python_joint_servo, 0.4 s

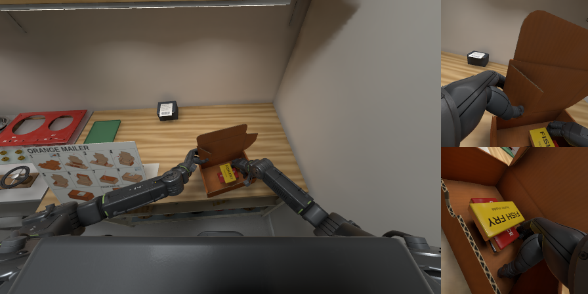R joints 11 26 -41 89 32 -44 -9, 449 -91 874, 2 1 -100, 74 68 2, 71, tips 12 -4 104, 17 80 105, 3 79 105, -10 83 102, -23 83 89. L joints 21 45 -68 113 -28 -42 142, 459 71 1013, 37 -73 -57, -91 -42 -5, 28, tips 11 -23 104, 18 -63 105, 4 -63 105, -11 -62 102, -24 -59 92. Torso joints 932. Base. Head 0 56. Camera 121 2 1590, 56 0 -83, 0 -100 0
right.servo_j([0.190, 0.451, -0.713, 1.560, 0.567, -0.759, -0.162])
right.gripper.move(0.071)
right.move_thumb(0.012, -0.004, 0.104)
right.move_index(0.017, 0.080, 0.105)
right.move_middle(0.003, 0.079, 0.105)
right.move_ring(-0.010, 0.083, 0.102)
right.move_little(-0.023, 0.083, 0.089)
left.servo_j([0.364, 0.793, -1.190, 1.978, -0.489, -0.736, 2.485])
left.gripper.move(0.028)
left.move_thumb(0.011, -0.023, 0.104)
left.move_index(0.018, -0.063, 0.105)
left.move_middle(0.004, -0.063, 0.105)
left.move_ring(-0.011, -0.062, 0.102)
left.move_little(-0.024, -0.059, 0.092)
torso.move(0.932)
base.move(0.000, 0.000, 0.000)
head.move(0.002, 0.977)

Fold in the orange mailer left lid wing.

right.servo_j([0.182, 0.452, -0.715, 1.539, 0.577, -0.722, -0.178])
right.gripper.move(0.070)
right.move_thumb(0.012, -0.001, 0.104)
right.move_index(0.017, 0.081, 0.105)
right.move_middle(0.003, 0.081, 0.105)
left.servo_j([0.397, 0.763, -1.189, 1.946, -0.450, -0.733, 2.460])
left.gripper.move(0.000)
left.move_thumb(0.013, -0.046, 0.097)
left.move_index(0.017, -0.042, 0.101)
left.move_middle(0.004, -0.052, 0.103)
left.move_ring(-0.010, -0.056, 0.101)
left.move_little(-0.023, -0.057, 0.092)
